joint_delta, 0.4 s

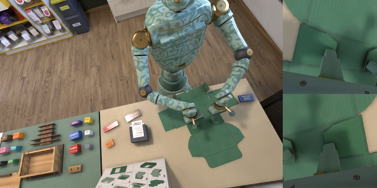R joints 53 20 -63 78 66 -78 75, 558 -70 27, 35 24 -91, 0 -97 -25, 0. L joints 63 18 -79 74 70 -70 82, 564 46 26, 35 -23 -91, 3 -97 26, 0. Torso joints 394. Base. Camera 687 -324 1061, -43 -3 -90, 31 93 -19

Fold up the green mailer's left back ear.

R502538505536537485466500 L512544489548524496482501
